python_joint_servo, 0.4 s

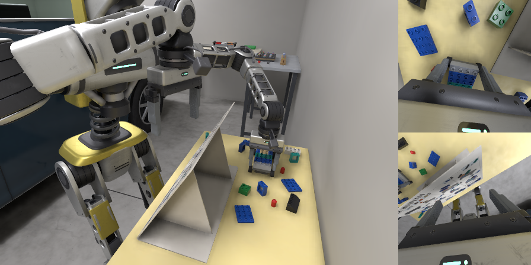R joints 100 22 -75 110 -75 104 -88, 340 -36 321, 0 0 -100, 0 -100 0, 110. L joints 84 62 -109 100 82 -66 -29, 418 324 51, 0 0 -100, -93 -36 0, 73. Torso joints 409. Base. Camera 670 -374 532, -55 70 -45, 78 63 3
right.servo_j([1.746, 0.381, -1.316, 1.926, -1.301, 1.807, -1.542])
right.gripper.move(0.110)
left.servo_j([1.463, 1.084, -1.910, 1.743, 1.435, -1.153, -0.506])
left.gripper.move(0.073)
torso.move(0.409)
base.move(0.000, 0.000, 0.000)

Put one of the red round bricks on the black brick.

left.servo_j([1.494, 1.097, -1.889, 1.767, 1.453, -1.200, -0.495])
